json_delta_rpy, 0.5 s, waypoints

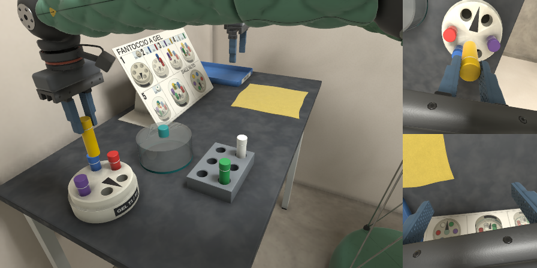R 761 26 228, 0 0 -100, 0 100 0, 110. L 943 545 209, -1 -1 -100, 11 99 -1, 25. Base. Camera 541 895 474, 32 -78 -53, -93 -37 -3

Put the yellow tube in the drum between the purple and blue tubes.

{"right": {"position": {"x": 0.2, "y": 0.2, "z": -0.1}}, "left": {"position": {"x": 38.8, "y": 23.0, "z": -16.5}, "rotation": {"roll": 0.5, "pitch": -0.5, "yaw": -0.1}, "grip": 0.20}}
